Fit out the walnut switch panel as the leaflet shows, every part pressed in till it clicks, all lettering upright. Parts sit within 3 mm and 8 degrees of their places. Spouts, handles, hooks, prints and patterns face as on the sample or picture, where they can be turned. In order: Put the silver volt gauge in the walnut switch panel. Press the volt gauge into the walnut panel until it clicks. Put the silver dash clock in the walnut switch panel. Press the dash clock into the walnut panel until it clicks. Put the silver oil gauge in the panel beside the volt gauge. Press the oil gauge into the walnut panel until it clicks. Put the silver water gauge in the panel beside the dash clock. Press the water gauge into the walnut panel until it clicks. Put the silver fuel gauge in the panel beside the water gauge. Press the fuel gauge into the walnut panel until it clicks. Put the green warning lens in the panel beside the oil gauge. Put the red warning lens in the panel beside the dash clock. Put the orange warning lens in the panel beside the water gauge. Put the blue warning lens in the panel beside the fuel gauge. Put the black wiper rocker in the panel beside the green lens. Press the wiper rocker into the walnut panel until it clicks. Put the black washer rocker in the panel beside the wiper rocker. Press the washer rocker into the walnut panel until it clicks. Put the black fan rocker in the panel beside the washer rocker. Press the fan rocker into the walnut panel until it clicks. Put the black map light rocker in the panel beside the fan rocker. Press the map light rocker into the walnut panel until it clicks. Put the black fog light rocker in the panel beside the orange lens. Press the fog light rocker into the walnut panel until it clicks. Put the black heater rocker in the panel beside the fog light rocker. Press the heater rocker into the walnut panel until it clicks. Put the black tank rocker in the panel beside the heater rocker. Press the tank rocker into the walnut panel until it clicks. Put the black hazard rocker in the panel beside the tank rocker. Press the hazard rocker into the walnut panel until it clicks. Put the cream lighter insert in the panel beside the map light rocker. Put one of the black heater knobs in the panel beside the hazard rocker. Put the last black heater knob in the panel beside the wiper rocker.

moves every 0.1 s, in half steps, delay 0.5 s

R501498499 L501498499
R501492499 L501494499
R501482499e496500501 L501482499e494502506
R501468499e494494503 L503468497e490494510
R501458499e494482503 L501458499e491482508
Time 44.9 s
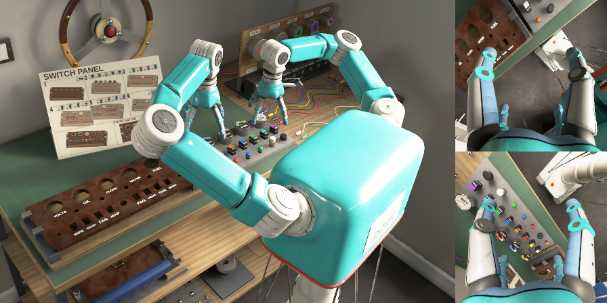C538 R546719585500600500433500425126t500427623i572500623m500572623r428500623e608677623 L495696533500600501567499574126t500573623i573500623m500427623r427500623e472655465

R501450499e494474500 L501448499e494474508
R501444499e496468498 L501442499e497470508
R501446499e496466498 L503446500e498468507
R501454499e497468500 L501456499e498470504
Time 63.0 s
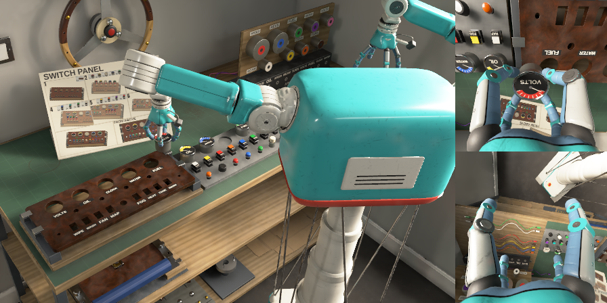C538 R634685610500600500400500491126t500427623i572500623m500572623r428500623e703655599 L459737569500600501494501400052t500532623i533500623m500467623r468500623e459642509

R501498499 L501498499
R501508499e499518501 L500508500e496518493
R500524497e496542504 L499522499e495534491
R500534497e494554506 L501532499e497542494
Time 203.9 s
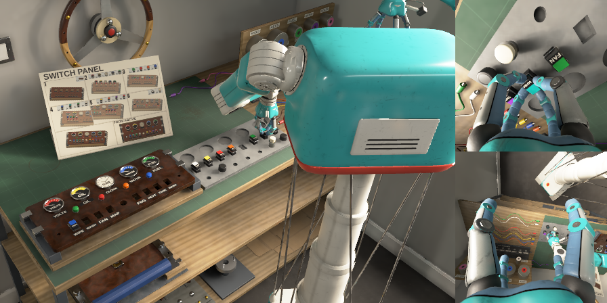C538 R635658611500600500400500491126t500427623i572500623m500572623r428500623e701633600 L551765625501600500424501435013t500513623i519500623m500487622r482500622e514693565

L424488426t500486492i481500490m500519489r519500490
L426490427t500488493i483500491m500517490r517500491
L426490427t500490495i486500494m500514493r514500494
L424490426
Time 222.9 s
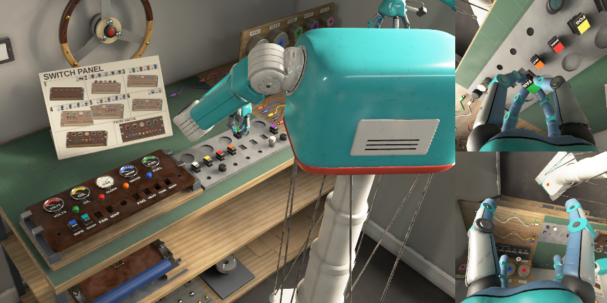C538 R635658611500600500400500491126t500427623i572500623m500572623r428500623e701633600 L522749600500600500424501435013t500513623i519500623m500487623r483500623e487698536

L424490426
L424492426
L426494427
L426496427
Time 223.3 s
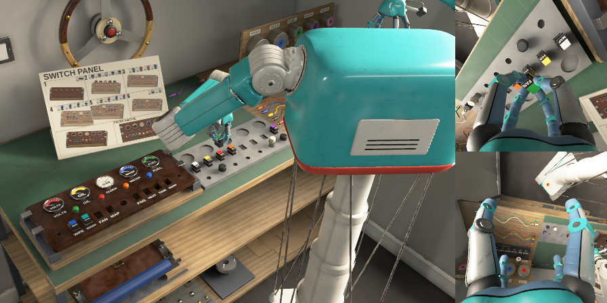C538 R635658610500600500400500491126t500427623i572500623m500572623r428500623e701633600 L506747584500600501424501435013t500513623i519500623m500487623r483500623e475691517

L424498426e492446428
L424500426e499450432
L426500427499500499500e502450438
L424500429
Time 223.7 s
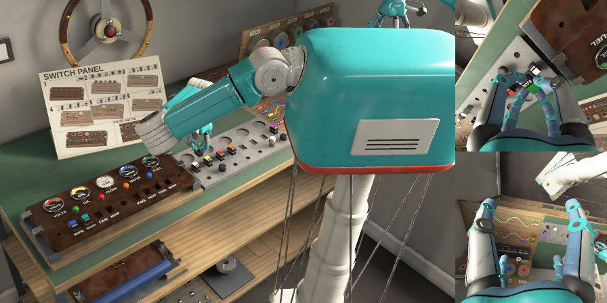C538 R635658610500600500400500491126t500427623i572500623m500572623r428500623e701633599 L489745568500600501424501435013t500513623i519500623m500487623r483500623e467680499

L423500427500500500500
L423500427
L424500426
L426500427
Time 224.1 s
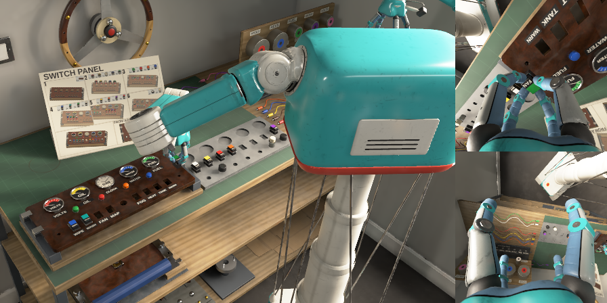C538 R635658610500600500400500491126t500427623i572500623m500572623r428500623e701633600 L472745551501600501424501435013t500513623i519500623m500487623r483500623e465668483

L424500429i484501493m501514492r516501492
L423500427i484501493m501514492r516501492
L423500427i484501493m501514492r516501492
L423500427i484501493m501514492r516501492
